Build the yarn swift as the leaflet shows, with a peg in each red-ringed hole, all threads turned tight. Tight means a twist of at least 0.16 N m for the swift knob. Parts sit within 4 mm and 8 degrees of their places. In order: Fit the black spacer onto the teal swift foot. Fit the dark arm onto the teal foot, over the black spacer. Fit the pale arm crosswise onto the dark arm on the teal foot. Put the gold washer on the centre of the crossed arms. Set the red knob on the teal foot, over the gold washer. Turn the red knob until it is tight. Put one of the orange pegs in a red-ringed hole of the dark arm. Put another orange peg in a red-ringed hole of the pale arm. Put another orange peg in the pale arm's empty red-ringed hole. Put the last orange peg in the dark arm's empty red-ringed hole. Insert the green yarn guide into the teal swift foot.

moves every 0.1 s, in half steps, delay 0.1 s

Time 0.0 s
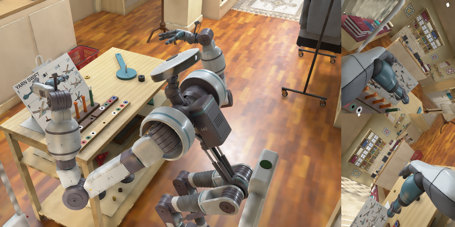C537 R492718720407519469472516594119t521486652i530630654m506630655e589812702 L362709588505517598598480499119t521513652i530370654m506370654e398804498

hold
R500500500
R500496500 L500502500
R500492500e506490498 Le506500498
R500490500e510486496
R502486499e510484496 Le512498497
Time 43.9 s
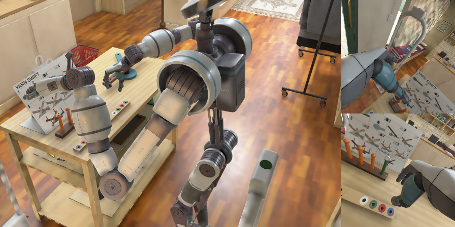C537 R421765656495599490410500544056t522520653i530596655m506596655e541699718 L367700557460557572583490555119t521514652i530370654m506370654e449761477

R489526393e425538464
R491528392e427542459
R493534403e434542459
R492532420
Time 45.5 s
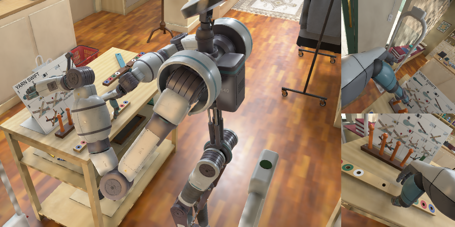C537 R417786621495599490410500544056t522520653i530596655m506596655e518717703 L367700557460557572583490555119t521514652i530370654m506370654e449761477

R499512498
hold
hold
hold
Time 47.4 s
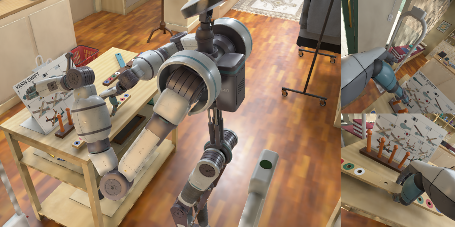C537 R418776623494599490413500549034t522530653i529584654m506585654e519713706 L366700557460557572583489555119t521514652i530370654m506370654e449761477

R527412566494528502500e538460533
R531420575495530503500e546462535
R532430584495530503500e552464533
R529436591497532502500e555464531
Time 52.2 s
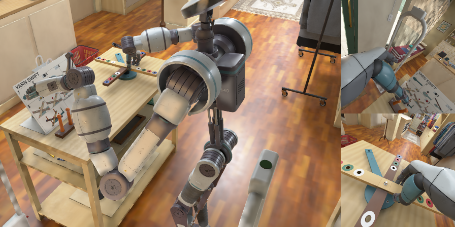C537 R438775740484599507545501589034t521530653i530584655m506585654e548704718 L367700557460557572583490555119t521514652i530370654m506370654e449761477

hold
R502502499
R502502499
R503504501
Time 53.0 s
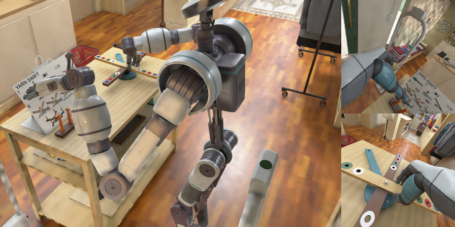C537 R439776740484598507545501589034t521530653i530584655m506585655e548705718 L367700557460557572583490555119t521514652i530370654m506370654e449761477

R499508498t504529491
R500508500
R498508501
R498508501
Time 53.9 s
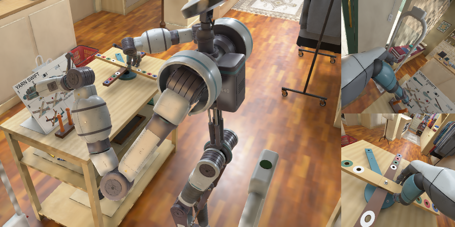C537 R439776740483598507545501589034t521531653i530584655m506585655e548705718 L367700557460557572583489555119t521514652i530370654m506370654e449761477

R496500500500500493500
R496500500500502493500
R497498499500502493500
R498498501498500494500
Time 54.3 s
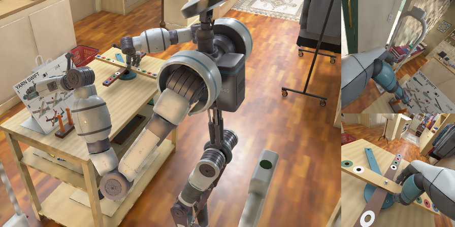C537 R438776740487599507545500589034t522531653i530584655m506585655e546705717 L367700557460557572583490555119t521514652i530370654m506370654e449761477

R498496501498500494500
R498496501498500494500
R497494499501500494500
R498494501501500494500
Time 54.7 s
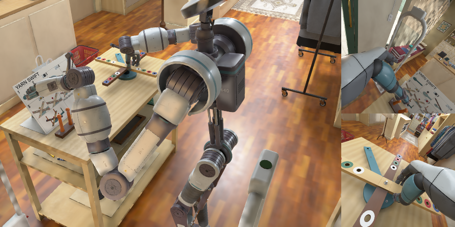C537 R438775740492600505545499589034t522531653i530584655m506585655e543705717 L367700557460557572583490555119t521514652i530370654m506370654e449761477

hold
hold
hold
R500502500500500504500
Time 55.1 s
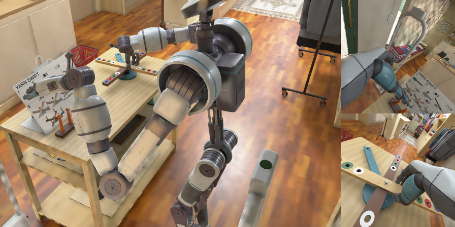C537 R438775740494600506545498589034t522531653i530584655m506585654e543704717 L367700557460557572583490555119t521514652i530370654m506370654e449761477

R502504499501500509500
R502504499503500508500
R502504499
R502502499
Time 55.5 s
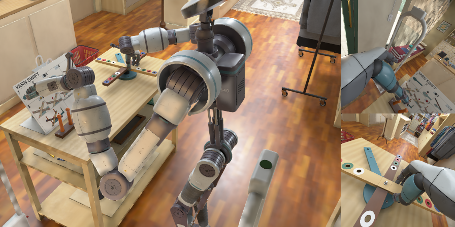C537 R438775740490599507546499589034t522531653i530584655m506585654e545705717 L367700557460557572583490555119t521514652i530370654m506370654e449761477

R501502502
R499500503
hold
R498498501
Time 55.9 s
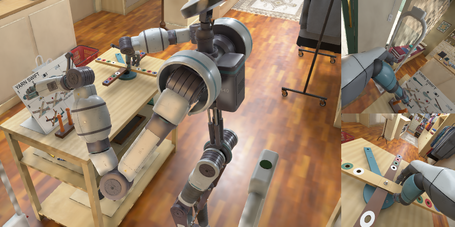C537 R438776740490599507546499589034t522530653i530584655m506585654e545705717 L367700557460557572583490555119t521514652i530370654m506370654e449761477

R497500499
hold
R496500498
R498500497
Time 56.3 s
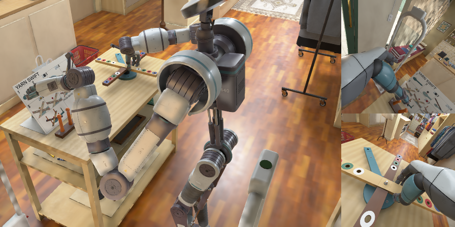C537 R438776740490599507546499589034t521531653i530584655m506585654e544705717 L367700557460557572583490555119t521514652i530370654m506370654e449761477

R501500497
R502500499
R503500501
R501500502
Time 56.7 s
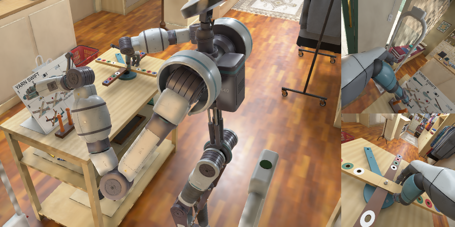C537 R438776740490599507546499589034t522530653i530584655m506585654e544705717 L367700557460557572583490555119t521514652i530370654m506370654e449761477

R498502501
hold
R500502500
hold
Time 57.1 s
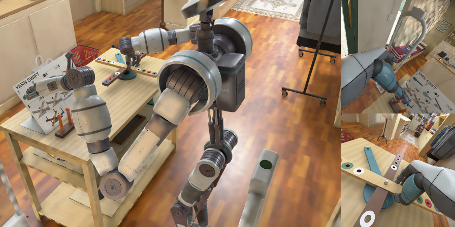C537 R438776740490599507546499589034t522530653i530584655m506585654e545705717 L367700557460557572583490555119t521514652i530370654m506370654e449761477

Rt505530491
hold
hold
R500500500502500503500
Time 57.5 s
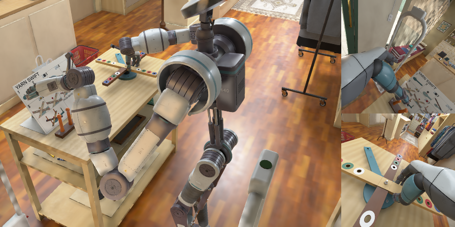C537 R438777740490599507546499589034t522530653i530584655m506585654e545705717 L367700557460557572583490555119t521514652i530370654m506370654e449761477

R500504500502500506500
hold
R498504501
R498504501
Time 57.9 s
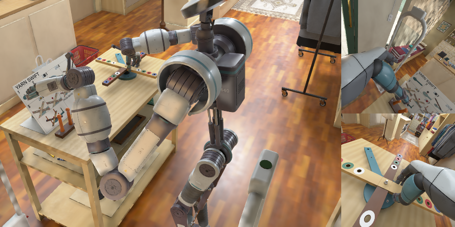C537 R438777740487599507546499589034t522530653i530584655m506585654e546706717 L367700557460557572583490555119t521514652i530370654m506370654e449761477

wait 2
Rt503523494i499484496m500493498
Rt501508499i500495499m500497500
Rt500499500i500501500m500501500
hold
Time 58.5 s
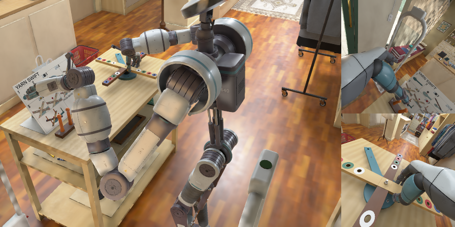C537 R438777740487599507546499589036t522529653i530585655m506585655e546706717 L367700557460557572583490555119t521514652i530370654m506370654e449761477

Ri500501500m500501500
Rt501500500m500501500
Rt501498500i500503500m500503500
Rt500494500i500508500m500507500
Rt499491500i500510500m500508500
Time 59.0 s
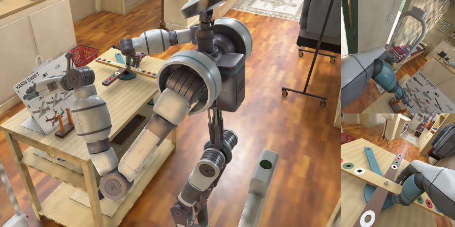C537 R438778740487599507546499589043t522526653i530590655m506590655e546706717 L367700557460557572583490555119t521514652i530370654m506370654e449761477

Rt499494500i500506499
hold
hold
Rt500501500
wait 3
R500496500e498490504
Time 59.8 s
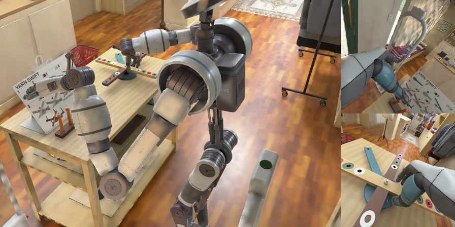C537 R438778740487599507546499589054t521521653i530596654m506595655e546706717 L367700557460557572583490555119t521514652i530370654m506370654e449761477

R500482500
R500464500
R500456500
R500458500
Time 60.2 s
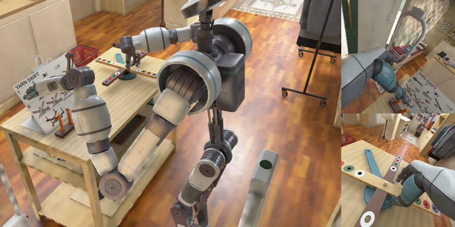C537 R438772740487599508546499589054t521521653i530596654m506595655e546703718 L367700557460557572583490555119t521514652i530370654m506370654e449761477

R500476500
hold
hold
R500500500
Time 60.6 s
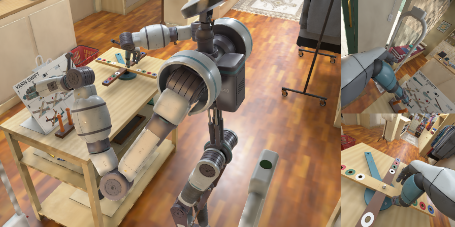C537 R438769740487599507546499589054t521521653i530596654m506595655e546702718 L367700557460557572583489555119t521514652i530370654m506370654e449761477

hold
Rt500496501i499505502m500495497
Rt499486502i496515502m501476484
Rt500477501i493526500m502466465
Rt501475499i493525497m502468450
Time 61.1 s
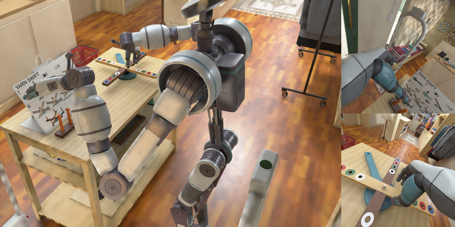C537 R438769740487599507546499589060t521512655i528607656m506579644e546702718 L367700557460557572583490555119t521514652i530370654m506370654e449761477

Rt501479497i495517496m502484458
Rm501494476
Rm500499491
Ri500501500
